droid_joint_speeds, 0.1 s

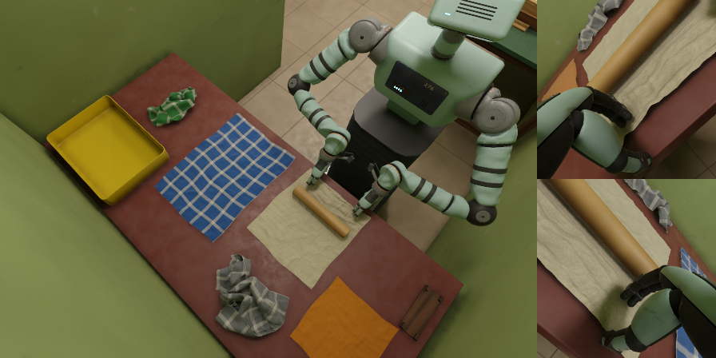R joints 35 34 -59 116 41 -105 106, 409 -86 19, -2 0 -100, 100 0 -2, 45, tips 13 10 104, 18 68 106, 3 68 105. L joints 39 43 -67 122 44 -103 114, 384 112 20, -3 0 -100, -100 0 3, 45, tips 12 -11 104, 18 -68 105, 3 -68 106. Torso joints 266. Base. Camera 927 111 1178, -30 -27 -91, -68 73 1

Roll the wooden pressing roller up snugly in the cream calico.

[0.00, 0.00, 0.00, 0.00, 0.00, 0.00, 0.00, 0.45, 0.000, 0.000, 0.000, 0.000, 0.000, 0.000, 0.000, 0.000, 0.000, 0.08, 0.02, 0.06, -0.10, 0.03, 0.15, -0.12, 0.44, 0.000, 0.000, 0.000, 0.000, 0.000, 0.000, 0.000, -0.001, -0.011, 0.001, 0.000, 0.000, 0.00]
